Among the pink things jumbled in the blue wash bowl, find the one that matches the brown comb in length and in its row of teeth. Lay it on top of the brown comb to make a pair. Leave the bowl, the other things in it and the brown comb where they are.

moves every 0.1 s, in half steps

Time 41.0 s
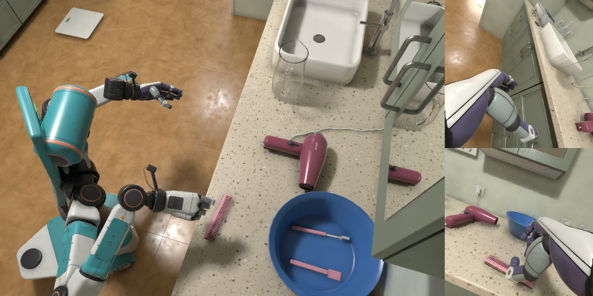C561 R480742339550583524585458469021t517520606i517576605m506536586r491531578l482532570e396737265 L446760448587529460475457413093t515510622i521397619m504395623r487394619l472399598e383796496

hold
hold
hold
hold
hold
hold
hold
hold
hold
hold
hold
hold
hold
hold
hold
hold
hold
hold
hold
L498498500
hold
R500500502
hold
hold
hold
hold
hold
hold
hold
hold
hold
hold
hold
hold
hold
hold
hold
hold
hold
hold
hold
hold
hold
hold
hold
hold
hold
hold
hold
hold
hold
hold
hold
hold
hold
R498498498
hold
hold
R500500500
hold
hold
hold
hold
hold
hold
hold
hold
hold
hold
hold
hold
hold
hold
hold
hold
hold
hold
hold
hold
hold
hold
hold
R500500500 L500500500
R500498502 L498500502
hold
hold
L500498498
R498500498
R498500498
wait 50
done
